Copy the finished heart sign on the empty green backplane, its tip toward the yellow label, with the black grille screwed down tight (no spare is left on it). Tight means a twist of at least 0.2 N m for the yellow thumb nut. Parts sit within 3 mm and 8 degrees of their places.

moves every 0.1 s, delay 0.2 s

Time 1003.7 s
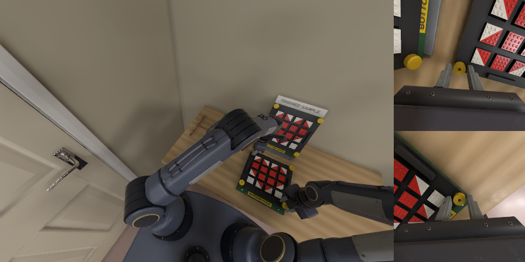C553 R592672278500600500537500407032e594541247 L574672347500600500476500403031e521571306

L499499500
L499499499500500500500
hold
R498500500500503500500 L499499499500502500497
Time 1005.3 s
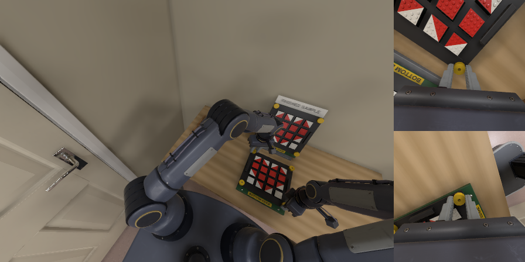C553 R592672279500600500415500447024e588539253 L574672347500600500400500507023e515571317

R498499498499558500500 L497499499499558500497
R498499498500558500500 L497499499500558499500
R497499498500558500500 L497499499500558499500
R497499498499558500500 L497499499500558500500
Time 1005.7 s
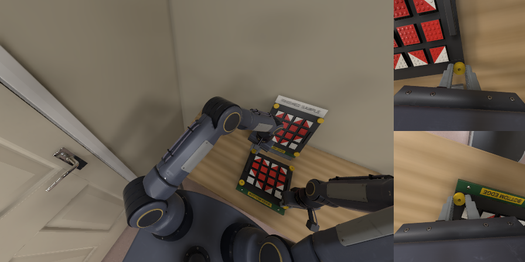C553 R592672279500600500404500527024e584538257 L574672347500600500437500578023e511573322

R497499498499558500500 L497499499500559500500
R497499498500557500500 L497499499500557500500
R497499498500559500500 L497499499500558500500
R497499498500558500500 L497499500500558500500
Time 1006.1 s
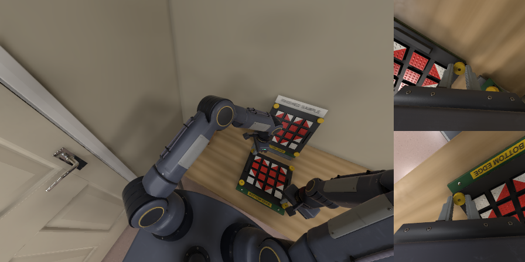C553 R592672279500600500454500589024e579538262 L574672347500600500515500599023e508575327

R497499499500558500500 L497499500500558500497
R497499499500558500500 L497499500500558500497
R497499499500558500500 L497499500500559500497
R497499499500558500500 L497499500500559500497
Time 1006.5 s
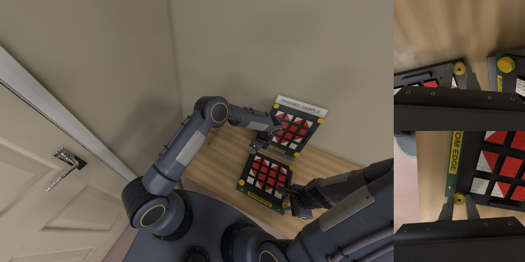C553 R593672278500600500535500594024e574538267 L574672347500600500583500556023e505578332

R497499500500559500500 L497499500500558499497
R497499500500556500500 L498499500500556499500
R497499500500549500500 L498499500500550499500
R497499500500540500514 L498499500500540500514
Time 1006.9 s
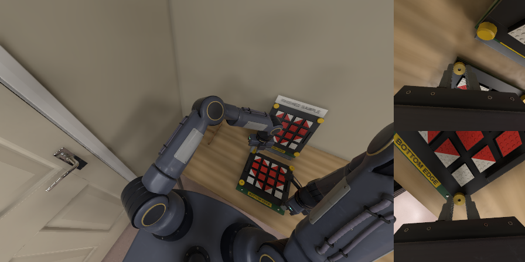C553 R592672278500600500593500537024e568539273 L574672347500600500597500477023e503582335

R498499500500524500508 L498499500500524500508
hold
R498499500500501500500
hold
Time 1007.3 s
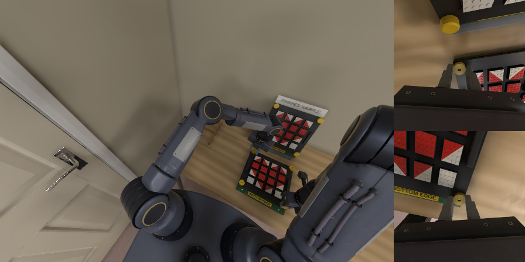C553 R593672278500600500598500482024e564540278 L574672347500600500569500428033e502584337

hold
hold
hold
R499499499500485500500 L499499499500485500500e499501501
R499499499500469500500 L499499499500469500500
